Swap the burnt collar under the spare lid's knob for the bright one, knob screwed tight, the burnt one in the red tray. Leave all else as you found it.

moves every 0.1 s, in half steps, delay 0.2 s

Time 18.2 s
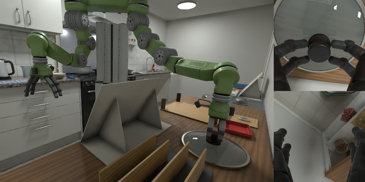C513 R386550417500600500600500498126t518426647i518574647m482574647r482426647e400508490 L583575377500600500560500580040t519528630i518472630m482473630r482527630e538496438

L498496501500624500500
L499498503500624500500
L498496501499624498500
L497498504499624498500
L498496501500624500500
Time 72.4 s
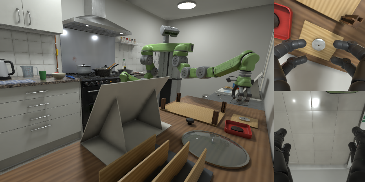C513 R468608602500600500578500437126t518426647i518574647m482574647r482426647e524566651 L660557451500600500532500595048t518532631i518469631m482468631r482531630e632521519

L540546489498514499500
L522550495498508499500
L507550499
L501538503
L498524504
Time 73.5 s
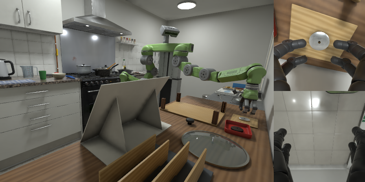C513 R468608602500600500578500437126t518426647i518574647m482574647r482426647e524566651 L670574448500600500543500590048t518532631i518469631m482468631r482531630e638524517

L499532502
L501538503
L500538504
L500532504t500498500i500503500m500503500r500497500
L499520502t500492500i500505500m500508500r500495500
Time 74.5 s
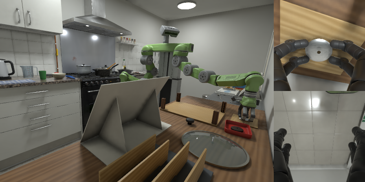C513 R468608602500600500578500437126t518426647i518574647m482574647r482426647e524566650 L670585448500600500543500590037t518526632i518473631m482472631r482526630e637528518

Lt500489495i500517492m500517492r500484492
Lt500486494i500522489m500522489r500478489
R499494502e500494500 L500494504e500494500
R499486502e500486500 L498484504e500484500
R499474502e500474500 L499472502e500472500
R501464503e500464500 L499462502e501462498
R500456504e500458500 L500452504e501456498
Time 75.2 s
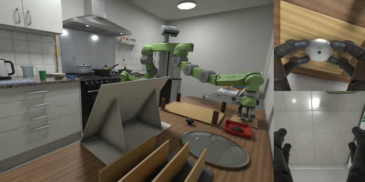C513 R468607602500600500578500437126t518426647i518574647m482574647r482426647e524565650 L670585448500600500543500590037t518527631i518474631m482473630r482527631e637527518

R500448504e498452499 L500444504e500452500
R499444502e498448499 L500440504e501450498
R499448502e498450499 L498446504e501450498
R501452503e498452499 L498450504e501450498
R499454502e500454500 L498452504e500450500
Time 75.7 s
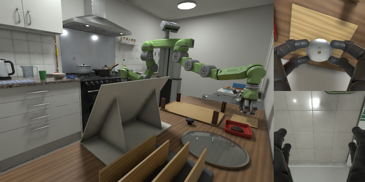C513 R468595602500600500578500437126t518426647i518574647m482574647r482426647e524554650 L670573448500600500543500590037t518527631i518474631m482473630r482527631e637516518

R499450502e498452499 L501448503e501450498
R499458502e500458500 L500456504e501456498
R501458503e500458500 L500456504e500456500
R501456503e500456500 L498454504e500454500
R499456502e500456500 L498452504e500454500
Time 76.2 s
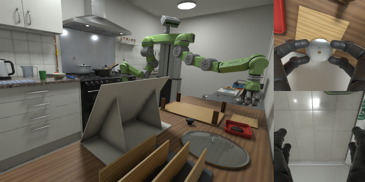C513 R468582602500600500578500437126t518426647i518574647m482574647r482426647e524540650 L670560448500600500543500590037t518527631i518474631m482473630r482527631e637502518

R499458502e500458500 L498454504e500454500
R499456502e500456500 L500452504e501454498
R501456503e500458500 L500456504e500456500
R500458504e500458500 L500458504e500456500
R498456504e500456500 L498454504e500454500
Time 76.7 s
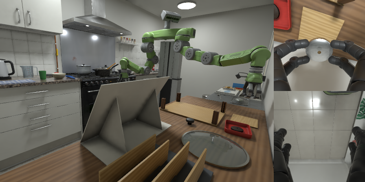C513 R468571602500600500578500437126t518426647i518574647m482574647r482426647e524530650 L670549447500600500543500590037t518527631i518474631m482473630r482527631e637493518

R498454504e498454499 L498450504e501452498
R501456503e500456500 L498452504e500454500
R501458503e500458500 L498456504e500456500
R499460502e500460500 L500458504e500458500
R499460502e498460499 L500458504e500458500
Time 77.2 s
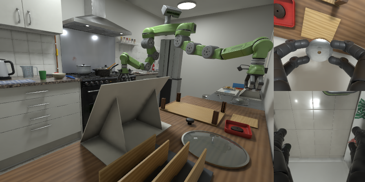C513 R468560602500600500578500437126t518426647i518574647m482574647r482426647e524519650 L670538447500600500543500590037t518527631i518474631m482473630r482527631e637482518

R499464502e500464500 L500462504e500458500
R500474504e502470501 L498472504e500464500
R500486504e502482501 L498484505e500478500
Le500492500
R499498502
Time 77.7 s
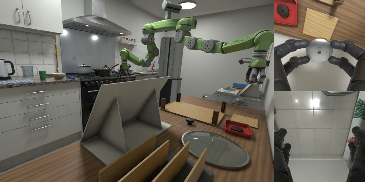C513 R469551602500600500578500437126t518426647i518574647m482574647r482426647e524510650 L670529447500600500543500590037t518527631i518474631m482473630r482527631e637471518

hold
hold
hold
L488508508500488500500
L475524513500472500500
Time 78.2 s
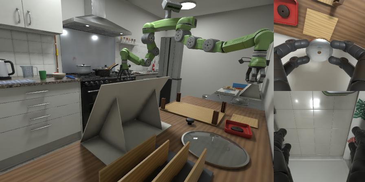C513 R469551602500600500578500437126t518426647i518574647m482574647r482426647e524509651 L670528448500600500543500590037t518527631i518474631m482473630r482527631e637471518

L454546519500448500500
L442558522500434500500
L446554522500440500500
L462536516500458500500
L483518510500478500500
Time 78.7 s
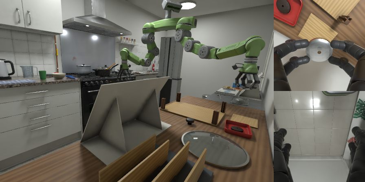C513 R469551602500600500578500437126t518426647i518574647m482574647r482426647e524509651 L660539451500600500506500600037t518527631i518474631m482473630r482527631e632483521

L495506506
hold
hold
hold
hold
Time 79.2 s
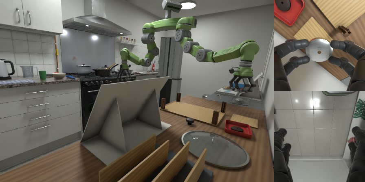C513 R469550602500600500578500437126t518426647i518574647m482574647r482426647e524509651 L657543452500600500491500600037t518527631i518474631m482473630r482527631e629489524

hold
Re497510497 Le501496498
hold
Re495514496 Le501496498
hold
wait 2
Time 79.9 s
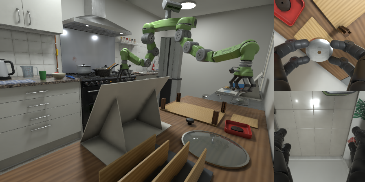C513 R469551602500600500578500437126t518426647i518574647m482574647r482426647e524511650 L657542452500600500492500600037t518527631i518474631m482473630r482527631e629488524

B502497501
B508488503
B516476505
L491494505498500499500 B524465508
B530456510
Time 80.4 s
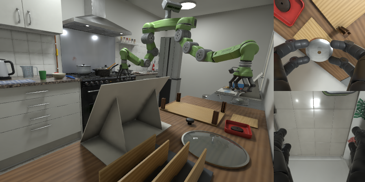C513 R467550602500600500578500437126t518426647i518574647m482574647r482426647e522511650 L656543453499600500491499600037t518527631i518474631m482473630r482527631e627488524

B534450512
B536447512
B535448512
B533452511
B528459510
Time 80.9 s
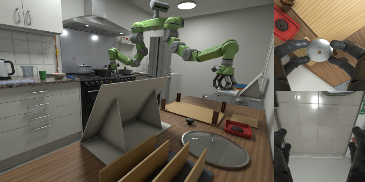C513 R437551600501600500580500440126t518426647i518574647m482574647r482426647e494511650 L631542458500600500487500599037t518527631i518474631m482473630r482527631e604489528

Lt500486492m500522490 B522468508
B514479505
hold
B504498502
B507499504
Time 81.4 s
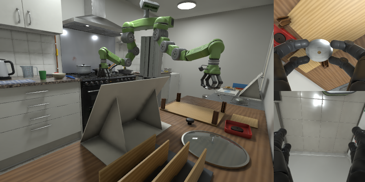C513 R417551597501600500582499443126t518426647i518574647m482574647r482426647e471511649 L616542461501600500484500599037t518527631i518474631m482473631r482527631e585489531

L504502500 B513498508
B518497510
B524495513
B529493516
B534493520
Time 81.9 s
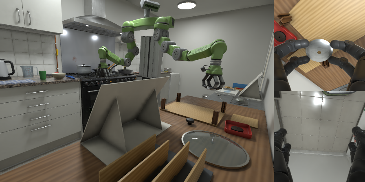C513 R416550591500600500583500445126t518426647i518574647m482574647r482426647e466511645 L618543460500600500482500598037t518527630i518474631m482473631r482527631e583488529

B538493523
B543492525
B546492527
B550491529
B553490531
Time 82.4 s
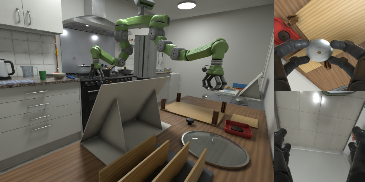C513 R405550565500600500588500452126t518426647i518574647m482574647r482426647e450511622 L617542453500600500473500596037t518527630i518474631m482473631r482527631e576488518

B557489533
B559490534
B561490535
B562489536
B563489537
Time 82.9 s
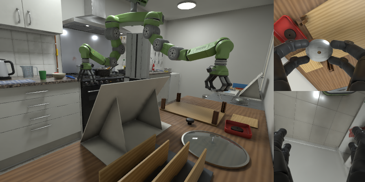C513 R394551534500600500592500462126t518426647i518574647m482574647r482426647e435511599 L617542444500600500463500593037t518527630i518474631m482473631r482527631e571489507

B563489537
B564489537
B563488537
B562489536
B560489535
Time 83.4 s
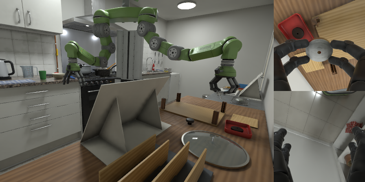C513 R387550493500600500597500474126t518426647i518574647m482574647r482426647e419511563 L620542434500600500451500587037t518527630i518474631m482473631r482527631e566489490

B558490534
B556490533
B553490531
B550491528
B546491526
